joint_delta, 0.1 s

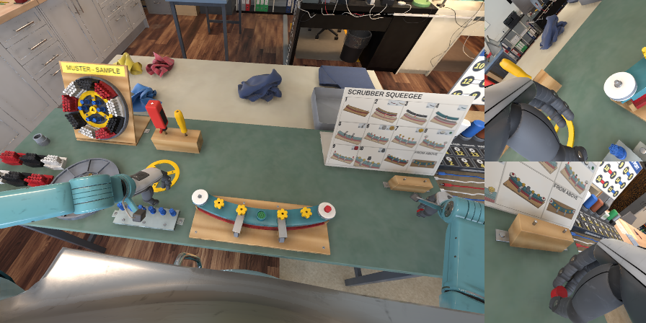R joints 5 20 22 82 2 -56 24, 418 -540 53, 3 -2 -100, 72 -69 4, 10, tips 15 36 123, 24 61 125, 5 61 124. L joints 14 74 -55 129 13 -48 65, 331 293 128, 0 0 -100, -98 18 0, 38, tips 15 -20 124, 23 -73 125, 7 -73 125. Torso joints 475. Base. Camera 97 10 681, 57 8 -82, 14 -99 0

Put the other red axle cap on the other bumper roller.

R431505502642557434460490t501514495i499492498m501494498 L500500500501499499501500t500500500i500500500m500500500 B500500500
